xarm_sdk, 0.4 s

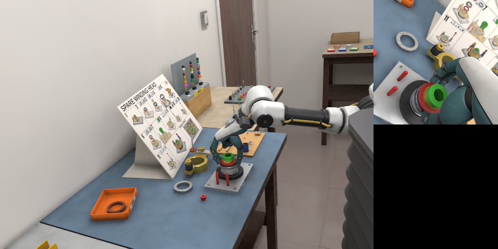R 419 -355 67, 1 0 -100, 96 -28 1, 48, tips 15 14 124, 24 77 125, 6 78 126, -10 43 56, -22 42 51. Base. Camera 344 560 567, 19 -91 -37, -98 -15 -13
arm.set_servo_cartesian([418.9, -354.8, 67.2, 179.3, 0.1, 73.9])
arm.set_gripper_position(427)
arm.move_thumb(15.1, 14.3, 124.4)
arm.move_index(24.3, 77.5, 125.3)
arm.move_middle(6.0, 77.5, 125.6)
arm.move_ring(-9.9, 43.4, 55.6)
arm.move_little(-21.9, 41.9, 50.9)
base.move(0.0, 0.0, 0.0)

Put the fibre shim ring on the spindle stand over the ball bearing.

arm.set_servo_cartesian([418.8, -354.8, 60.7, 179.3, 0.1, 73.9])
arm.set_gripper_position(296)
arm.move_thumb(16.1, 23.1, 123.5)
arm.move_index(23.9, 73.1, 124.8)
arm.move_middle(5.7, 73.5, 125.0)
arm.move_ring(-10.0, 43.7, 55.4)
arm.move_little(-21.5, 41.9, 50.9)
